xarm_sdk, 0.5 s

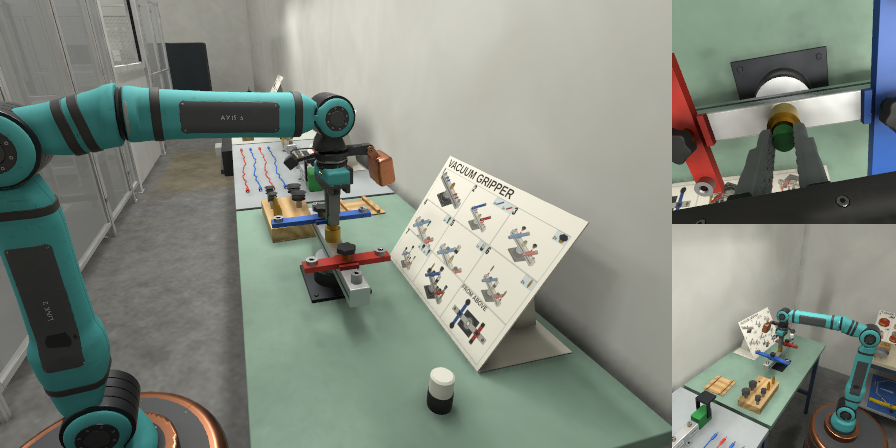R 581 -172 166, 0 0 -100, 34 94 0, 19. Camera 89 -813 513, 56 72 -41, 78 -62 -2
arm.set_servo_cartesian([581.4, -172.3, 165.8, 179.9, 0.0, 159.9])
arm.set_gripper_position(151)

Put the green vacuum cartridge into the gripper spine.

arm.set_servo_cartesian([581.5, -172.4, 162.6, 179.9, 0.0, 159.9])
arm.set_gripper_position(421)
